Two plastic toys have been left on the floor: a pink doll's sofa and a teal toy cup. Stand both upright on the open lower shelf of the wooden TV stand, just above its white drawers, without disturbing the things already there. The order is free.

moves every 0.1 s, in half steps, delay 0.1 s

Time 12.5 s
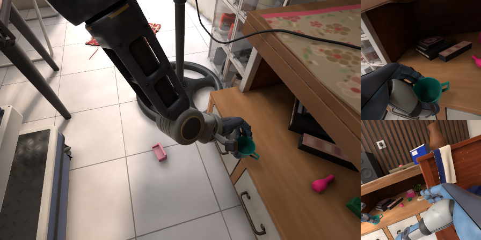C554 R487573214533529590594487470081t513490603i518589604m503590605r489590602e418491169 L542611312551581471444506417045t511492605i517433605m503436605r490441602e459509318

L550514507
L566516509
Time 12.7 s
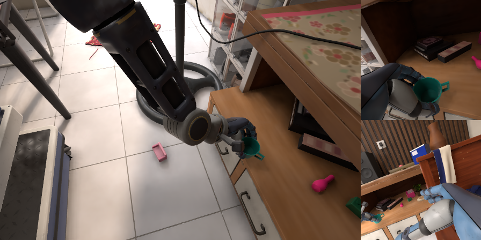C554 R487573214533529590594487470081t513490603i518589604m503590605r489590602e418491169 L547612312551581471444505417045t511492605i517433605m503436605r490441602e460511317

L571522508
L568524508t502492499i500505500m500502499
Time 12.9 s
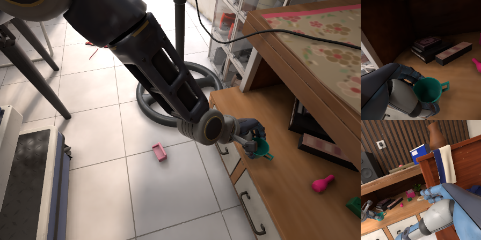C554 R487573214533529590594487470081t513490603i518589604m503590605r489590602e418491169 L554615313551581471444505417045t511492605i517433605m503436605r490441602e462516315

L551526505
L532526504
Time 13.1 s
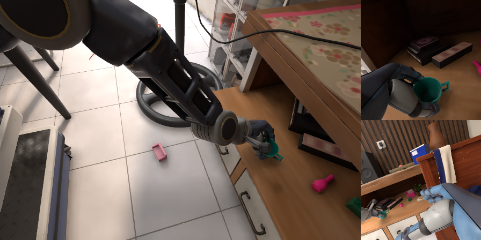C554 R487573214533529590594487470081t513490603i518589604m503590605r489590602e418491169 L561618314551581471444505417045t512491605i517433605m503436605r490441602e464523312

L516522502
L504518501t500495500i500505500
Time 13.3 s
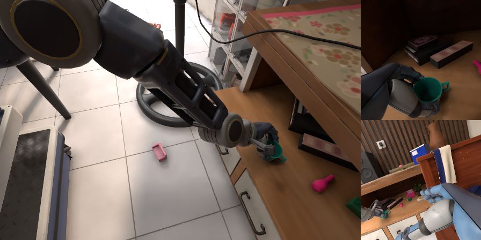C554 R487573214533529590594487470081t513490603i518589604m503590605r489590602e418491169 L564621314551581471444505417044t513491604i517433606m503436605r490441602e466528311

L500508500t500498500i500502500m500501500
Lt500501500i500499500m500499500r500499500
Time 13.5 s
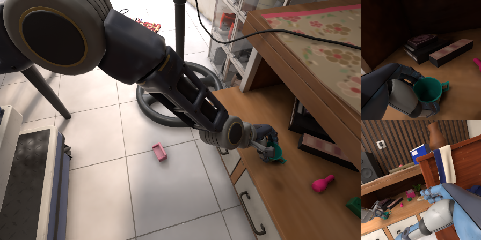C554 R487573214533529590594487470081t513490603i518589604m503590605r489590602e418491169 L564623314551581471444505417045t512492604i518433606m503436605r490441602e466531311

Lt500503500i500496500m500496500r500496500
Lt500505500i500495500m500494500r500494500
